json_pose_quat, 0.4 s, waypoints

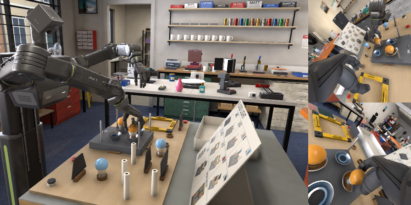R 549 -77 110, -2 -1 -100, 82 57 -2, 37, tips 11 15 104, 20 65 105, 5 65 105, -8 34 51, -17 33 46. L 491 196 248, 0 -1 -100, -73 68 0, 49, tips 13 -9 104, 20 -70 105, 5 -70 106, -8 -34 55, -18 -32 50. Base. Camera 859 -964 476, -23 94 -26, 97 25 3
{"right": {"position": [0.549, -0.077, 0.110], "rotation": [0.008, -0.464, -0.886, 0.010], "gripper": 0.037, "thumb": [0.011, 0.015, 0.104], "index": [0.020, 0.065, 0.105], "middle": [0.005, 0.065, 0.105], "ring": [-0.008, 0.034, 0.051], "little": [-0.017, 0.033, 0.046]}, "left": {"position": [0.491, 0.196, 0.248], "rotation": [0.001, 0.399, -0.917, 0.002], "gripper": 0.049, "thumb": [0.013, -0.009, 0.104], "index": [0.020, -0.070, 0.105], "middle": [0.005, -0.070, 0.106], "ring": [-0.008, -0.034, 0.055], "little": [-0.018, -0.032, 0.050]}, "base": [0.000, 0.000, 0.000]}

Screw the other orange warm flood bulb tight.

{"right": {"position": [0.549, -0.076, 0.111], "rotation": [0.003, -0.842, -0.539, 0.001], "gripper": 0.022, "thumb": [0.015, 0.027, 0.102], "index": [0.019, 0.056, 0.104], "middle": [0.005, 0.056, 0.103], "ring": [-0.008, 0.034, 0.049], "little": [-0.017, 0.033, 0.044]}, "left": {"position": [0.491, 0.195, 0.248], "rotation": [-0.002, 0.399, -0.917, 0.000], "thumb": [0.014, -0.008, 0.104], "little": [-0.018, -0.033, 0.049]}}
